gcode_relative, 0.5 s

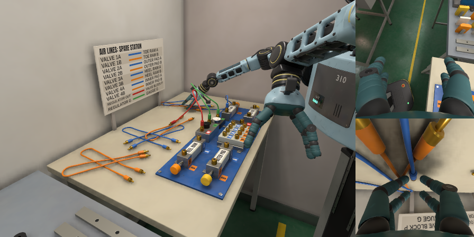R 520 -646 33, 65 -21 -73, 31 95 0, 20, tips 19 -18 131, 19 18 131, -19 18 131, -19 -18 131. L 346 201 243, 22 60 -77, 94 -35 0, 112, tips 19 66 131, 19 -66 131, -19 -66 131, -19 66 131. Base. Camera 564 616 495, 1 -92 -40, -100 0 -2

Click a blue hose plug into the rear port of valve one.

T1 G91 G1 X2.0 Y13.3 Z-3.5 A0.0 B0.0 C0.0 S21.0
